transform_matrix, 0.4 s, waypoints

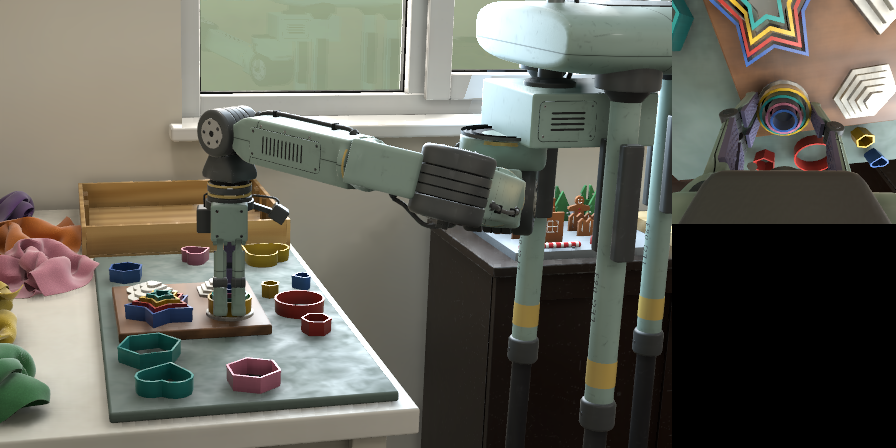R 652 23 57, 0 0 -100, -16 -99 0, 63. Base. Camera 872 1527 547, -24 -94 -24, -97 24 2
matrix: 0.987 -0.158 0.000 0.652 -0.158 -0.987 -0.001 0.023 0.000 0.001 -1.000 0.057; gripper: 0.063
base: 0.000 0.000 0.000

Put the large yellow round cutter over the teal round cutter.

gripper: 0.078
